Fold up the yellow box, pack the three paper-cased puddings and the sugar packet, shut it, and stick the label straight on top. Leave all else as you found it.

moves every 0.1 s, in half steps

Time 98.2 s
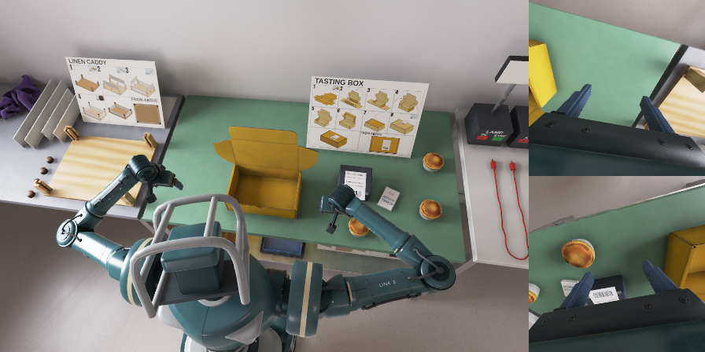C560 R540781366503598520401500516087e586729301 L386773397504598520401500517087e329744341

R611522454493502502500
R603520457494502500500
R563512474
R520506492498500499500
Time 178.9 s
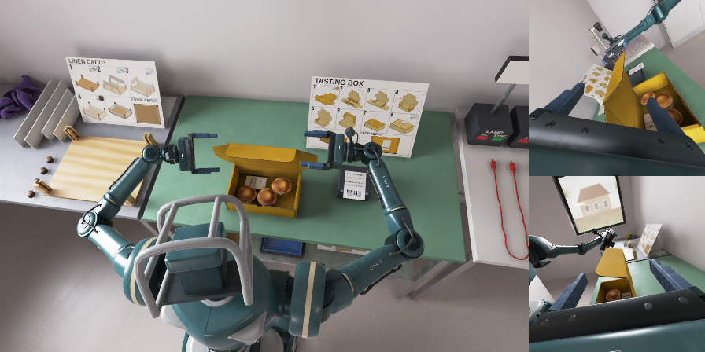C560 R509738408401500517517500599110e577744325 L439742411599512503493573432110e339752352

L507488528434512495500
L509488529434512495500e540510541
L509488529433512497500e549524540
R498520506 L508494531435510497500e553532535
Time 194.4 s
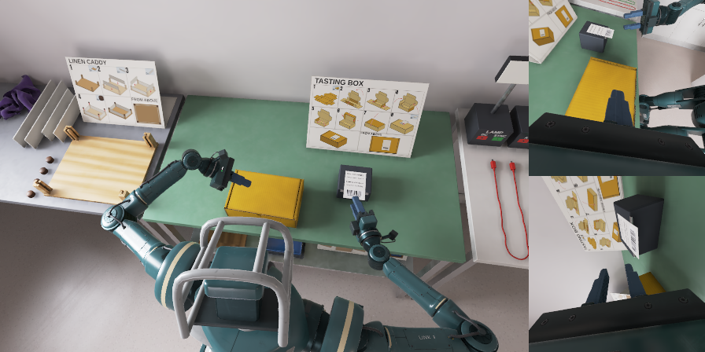C560 R554773372483522596496597477030e605742260 L466764389580557483479500402000e364745352

B494483477
B497491487
hold
R497500501
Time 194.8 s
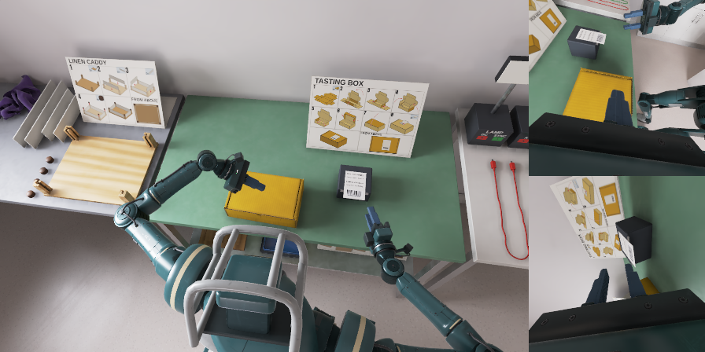C560 R562773365487522597495597477030e608742250 L475764386579557479474500403000e371745354

hold
hold
hold
R487536523507500498500e496526533
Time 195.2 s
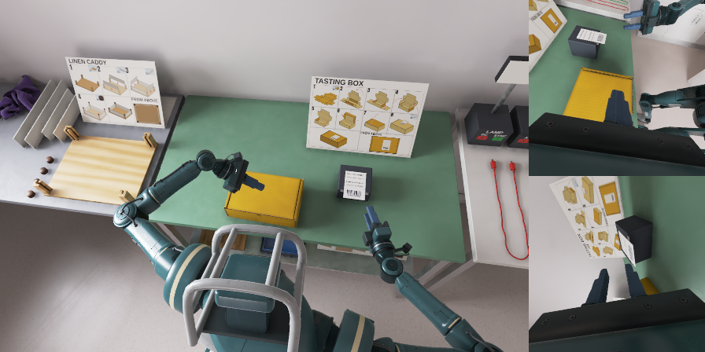C560 R562773365487522597495597477030e608742251 L474764386579557479474500403000e371745354

R475568544514500497500e488552566
R470572553513500499500e482560572
R474558552511500500500e479554563
R483536551507500498500e481538553
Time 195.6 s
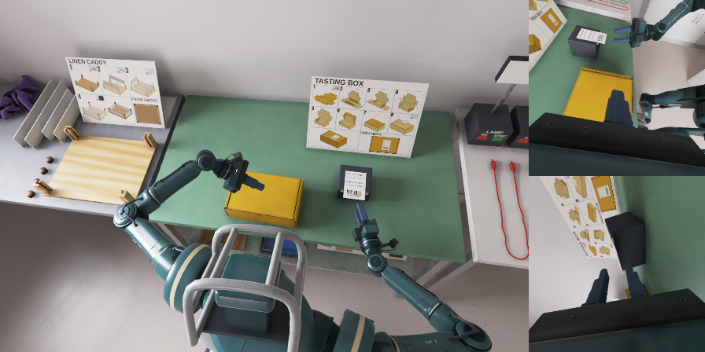C560 R556787376487513598497599486030e605753265 L474765386579557479474500403000e371745354

R490514550
R495504547
R498500540
R500498523
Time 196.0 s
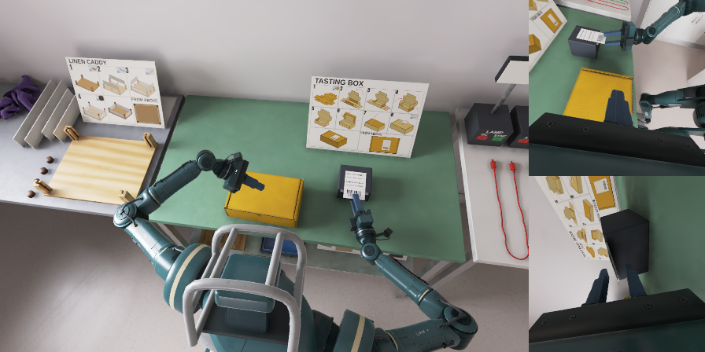C560 R555789386487512598497599487030e602757274 L474764386579557479474500403000e371745354

hold
hold
hold
hold
R500500500500502500470
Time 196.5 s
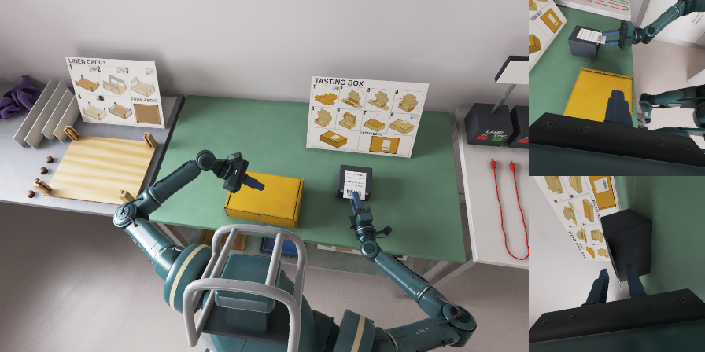C560 R555789387488512598497599487030e602756274 L474764386579557479474500403000e371745354

hold
hold
hold
hold
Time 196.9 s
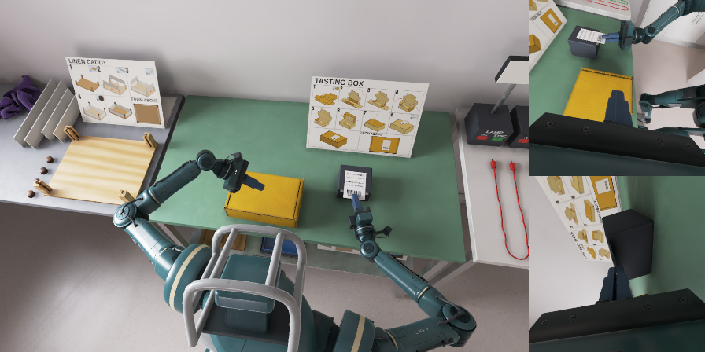C560 R555788387488511599497599488001e602756275 L474764386579557479474500403000e371745354

hold
R500500489 L479502516
R500476472 L442504541500498500500
R493440455502498501500e524452470 L415504556500496500500
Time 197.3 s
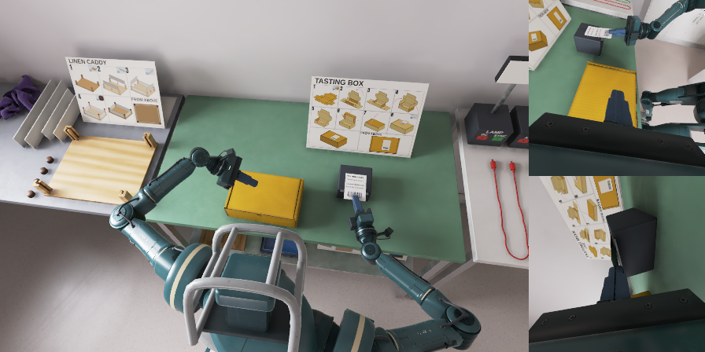C560 R555784383488512599497599488000e603754273 L466765392580557480476500403000e369743352

R483410453510494497500e524444470 L409504560500496500500
R453412466511488498500e517440495 L410506565500496500500
R410430479506480500500e504436540 L411504563500496500500
R379444487502476501500e492432574 L429504548
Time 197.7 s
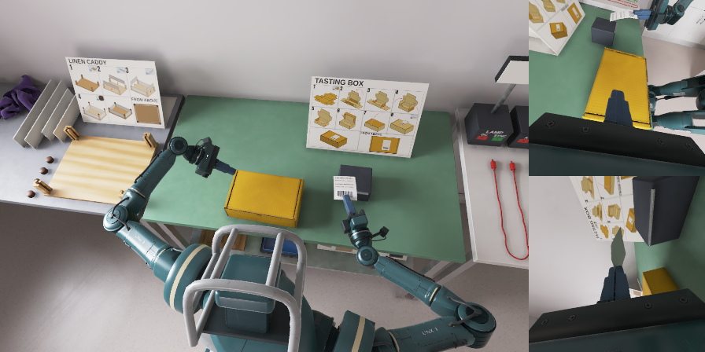C560 R540767376477506597499600494000e606741273 L446766405580557482479500402000e366740349

R372452489500474500500e481426587 L466504522
R369462490500476500500e465432600
R369478490498480499500e451452603 L503500499e500500500
R372502493e437494607
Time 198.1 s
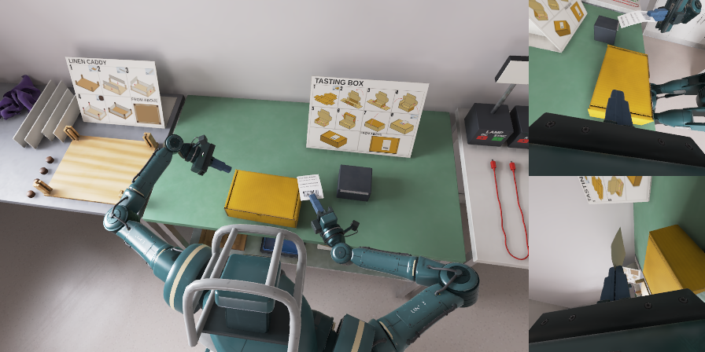C560 R512760374462507592500600493000e599727294 L444766407580557482478500402000e366740350

R379532498500500500500e419530611
R385548506500508500500e398558607 L500500500
R387550516498518499500
R392540533497528501500
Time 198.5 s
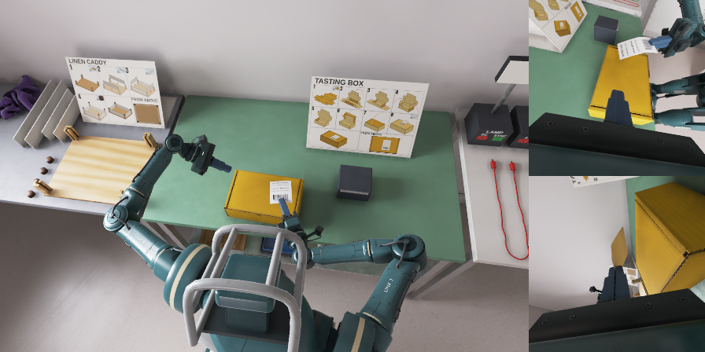C560 R486770377471507595500600492000e577738318 L444766407580557482478500402000e366740350

R396524551497538501500e346582565
R421508546496536500500e374574535
R465502521e439540509
hold
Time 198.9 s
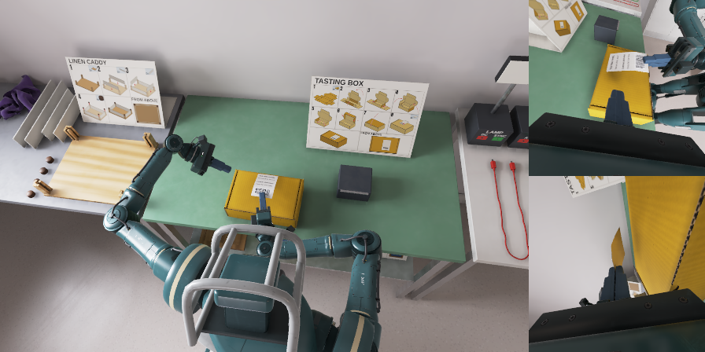C560 R473771384490509599498600490000e552752326 L444766407580557482478500402000e366740350

R504500501500500500500
hold
hold
hold
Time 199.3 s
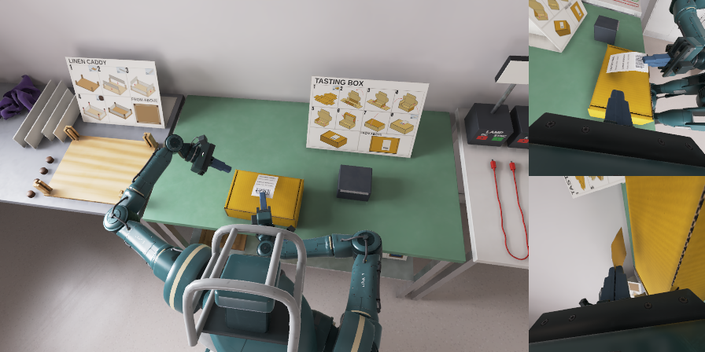C560 R473772384490509599498600490000e552752326 L444766407580557482478500402000e366740350

R497520497495500502500 L546514496
R493542495489502502500e491534490 L593530492
R491550495486502503500e488546485 L610534490
R492546493488502504500e490540486 L606534490
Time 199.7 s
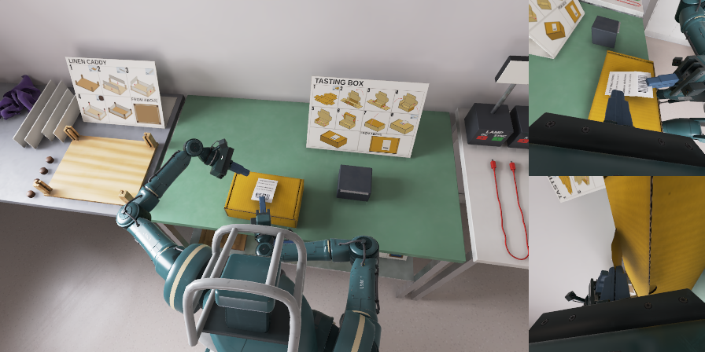C560 R472780383491517598495598482000e551758324 L463772405580557482478500402000e372747355

R494528493e495522492 L595548490
R496508499498500499500e497508497 L579562493
L546554498
R500500500 L515538501
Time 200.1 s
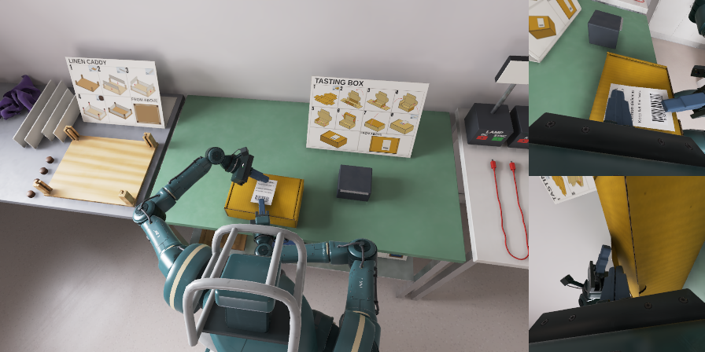C560 R471782383491519598495598481000e550761323 L477784404580557482478500402000e381755359

L500520500
L500508500
hold
hold
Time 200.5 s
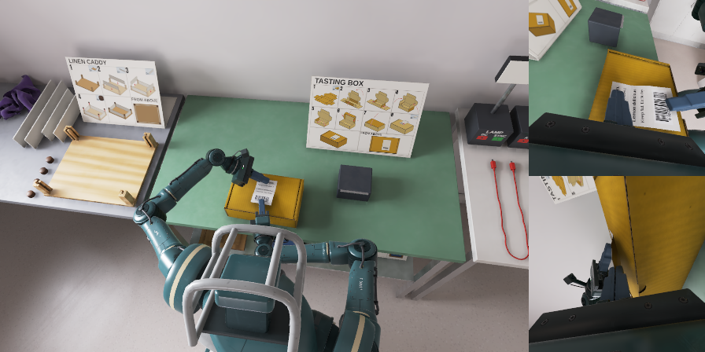C560 R471782382491519598495598481000e550761323 L477785404580557482478500402000e381756359

hold
L498504499
L498508499
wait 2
R500496500500500500514
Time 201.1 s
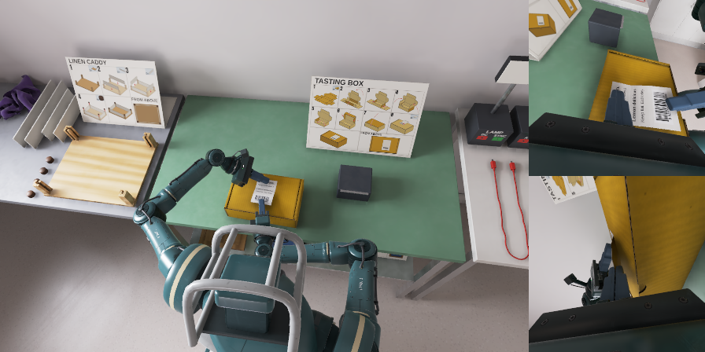C560 R471782382491519598495598481000e550761323 L477785404581557482478500402000e381756359

R500492494499498502500
R496492471500486504500
R494494447502472505500
R501496441502462507500
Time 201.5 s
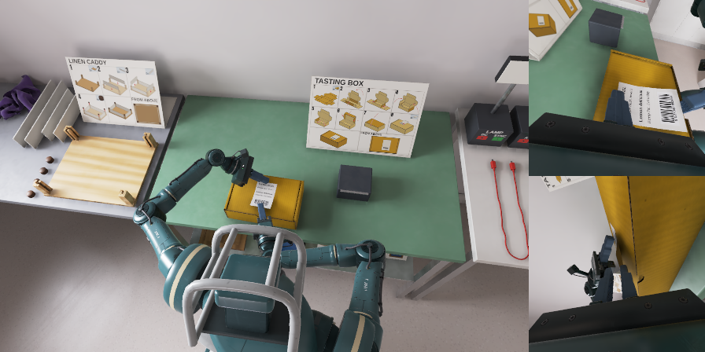C560 R470781375477518596495598481014e556760322 L477785404581557483479500402000e381756359

R509502452502460507500e577454488
R514510462504460508500e566432495
R515518471504462508500e561448486 L499508497
R515528488505472504500e544484480 L497508486
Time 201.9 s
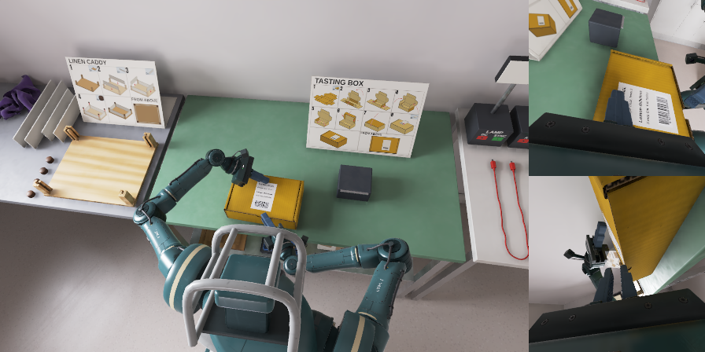C560 R473783367450513585495598482014e570750319 L477785404581557483479501402000e381756359

R512536502506482502500 L494508475
R508528507 L492508465
R506526507 L492508469
L492508469
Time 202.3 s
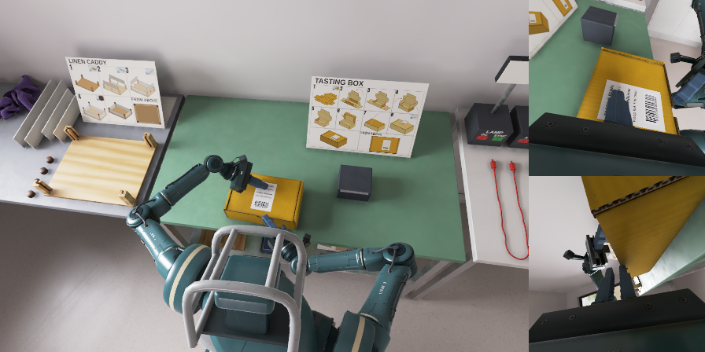C560 R474785367444508582494599487011e574751317 L476785397580557483478501402000e377755356

L492508469
L492508469
L493508467
L491508471
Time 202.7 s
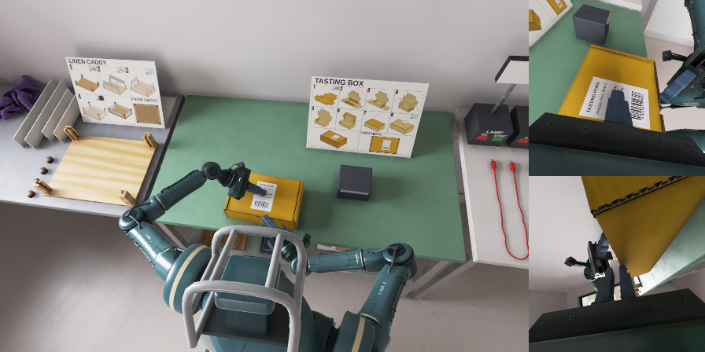C560 R474785367444507582494599487011e574751317 L474785390581557483479501402000e372752353

L491508471
L491508471
L493508472
L493508467
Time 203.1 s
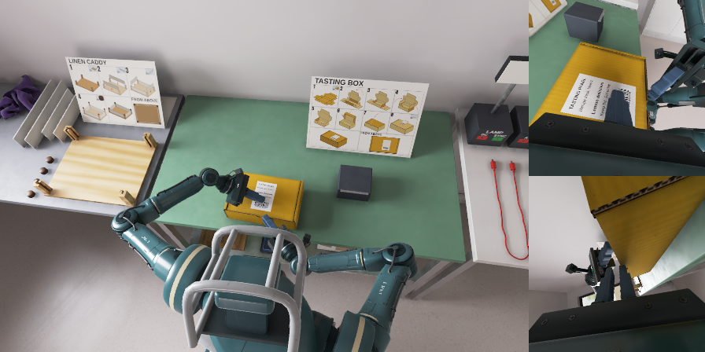C560 R474785367444507583494599487011e574751317 L473786384581557483479501402000e369749350

L493508472
L495508479
hold
hold
hold
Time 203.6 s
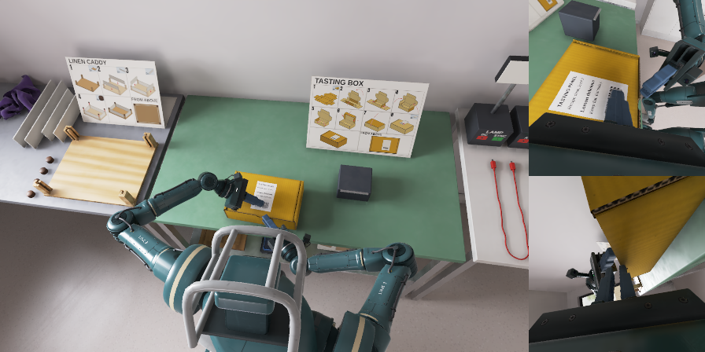C560 R474785367444507583494599487011e574751317 L472786380581557483478501402000e366746348

R507498486 L495476502
R508476467 L492450504
R502470471 L496456500
R500488489
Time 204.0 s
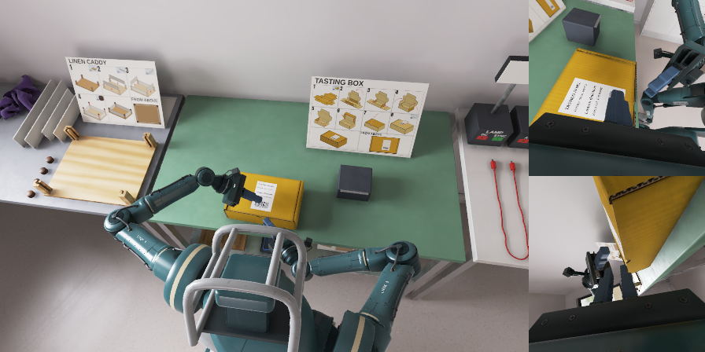C560 R475781362445511583495599484014e575748316 L471779381580557482478500402000e366743348

hold
hold
R500500500
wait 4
L497500501
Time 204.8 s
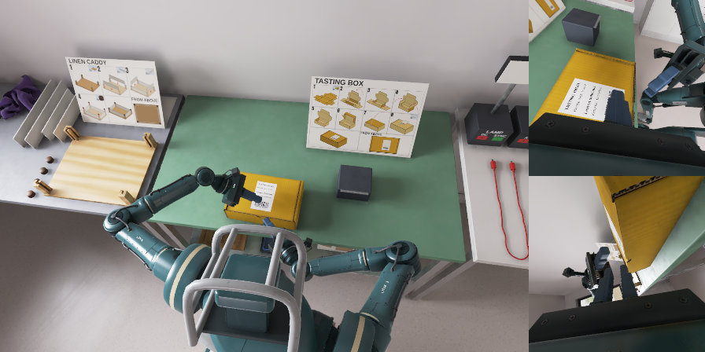C560 R475781362445511583495599484014e575748317 L471778381580557482478500402000e365743348

hold
hold
L500502500
hold
R518494496500498500540 L480490508500500500540
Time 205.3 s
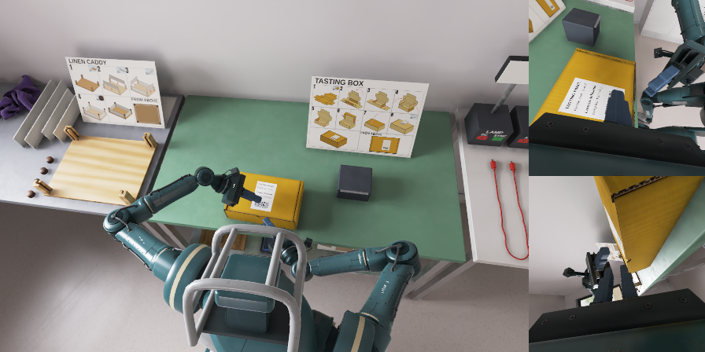C560 R475781362445511583495599483014e575748317 L470778381580557482478500402000e365743347

R555486489502494501540 L445470522500500500540
R582478481502492501540 L420456532500500500540
R587476479502494501540 L413452534500500500540
R586476481504494500534 L412454536500502500540
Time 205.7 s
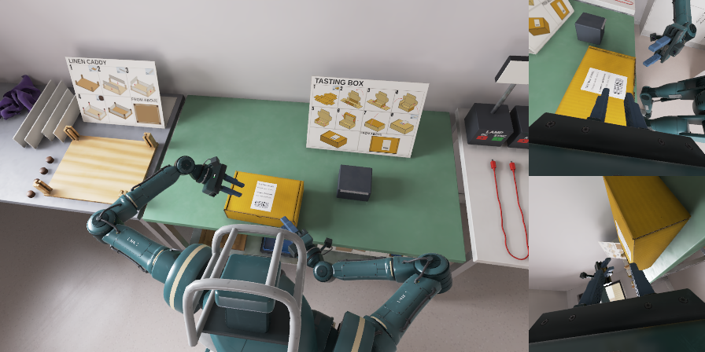C560 R492776358441510580496599485050e590740305 L452769388580557483479500402032e360731342

R585476483504492500500 L412454536500502500540
R586478481502492501500 L414452536500500500534
R586476481502494501500 L412452536
R567482486502496501500 L433464526
